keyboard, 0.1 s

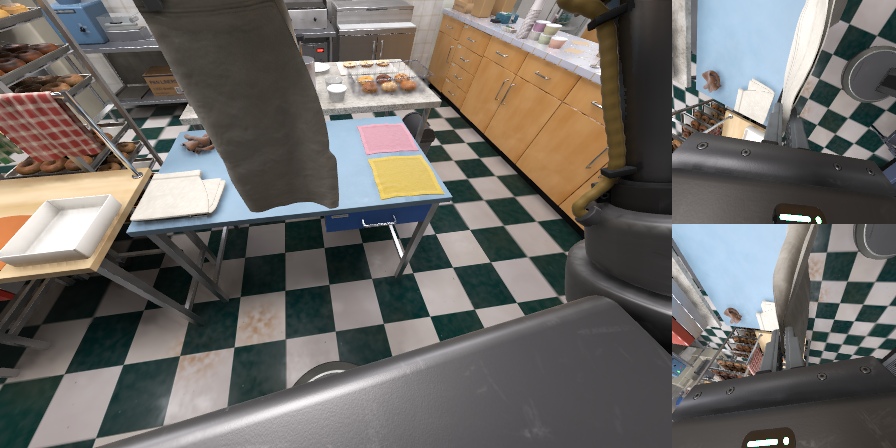R -101 37 473, -34 92 17, 29 28 -92, 6. L -250 45 428, -3 96 28, 29 28 -92, 7. Base. Head -14 52. Camera 1497, 0 78 62, 100 0 0

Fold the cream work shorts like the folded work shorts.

R> x1 B 0 0 2.7
